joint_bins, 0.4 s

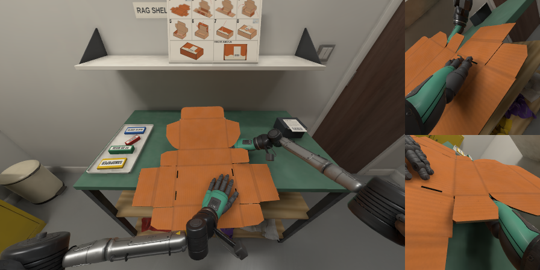R joints 60 36 -63 58 117 -56 -78, 593 -156 798, 8 26 -96, 29 92 27, 27, tips 54 105 74, 26 140 101, 5 153 103, -18 145 97, -40 120 88. L joints 37 29 -84 117 -16 -65 70, 368 -72 778, 28 -14 -95, -86 41 -31, 34, tips 55 -104 74, 26 -146 93, 4 -159 92, -19 -150 89, -40 -123 84. Torso joints 257. Base. Head 0 33. Camera 136 -1 1322, 78 0 -63, 0 -100 0

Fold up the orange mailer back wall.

126 142 128 158 127 124 136 72 128 128 128 128 128 128 128 129 128 128 128 128 128 128 128 128 128 128 128 128 127 128 49 128 128 128 128 129 129 129 130 132 129 133 132 128 129 129 128 128 128 128 128 128
